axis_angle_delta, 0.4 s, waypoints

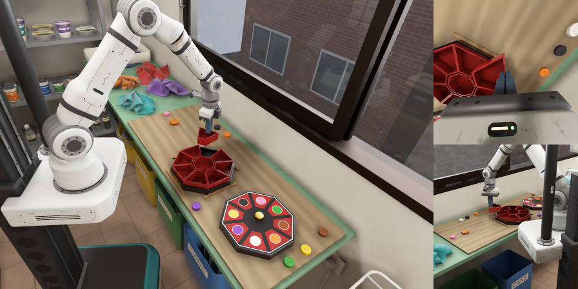R 503 281 932, -1 0 -100, 50 87 0, 2. Base. Camera 397 -691 1601, 12 79 -61, 99 -10 6

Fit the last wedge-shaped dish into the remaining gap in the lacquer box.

position: 0.5 -4.2 -1.3; rotation: -0.02 -0.01 1.00 11.7; gripper: 0.0
